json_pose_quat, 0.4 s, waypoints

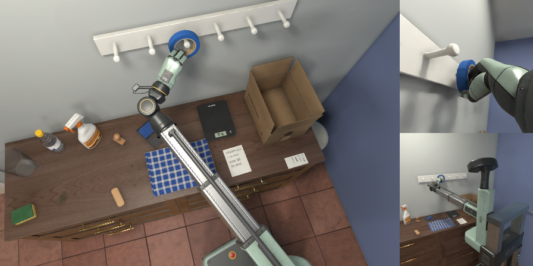R 961 -34 1355, 60 -71 -38, 2 -46 89, 11, tips 16 34 124, 21 60 125, 3 60 125, -12 53 119. Camera 339 214 2218, 33 -18 -93, -48 -88 0
{"arm": {"position": [0.961, -0.034, 1.355], "rotation": [0.491, 0.812, 0.172, 0.264], "gripper": 0.011, "thumb": [0.016, 0.034, 0.124], "index": [0.021, 0.060, 0.125], "middle": [0.003, 0.060, 0.125], "ring": [-0.012, 0.053, 0.119]}}

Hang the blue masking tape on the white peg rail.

{"arm": {"position": [0.985, -0.046, 1.337], "rotation": [0.491, 0.812, 0.173, 0.264], "gripper": 0.000, "thumb": [0.019, 0.067, 0.109], "index": [0.020, 0.042, 0.117], "middle": [0.005, 0.046, 0.119], "ring": [-0.012, 0.054, 0.119]}}
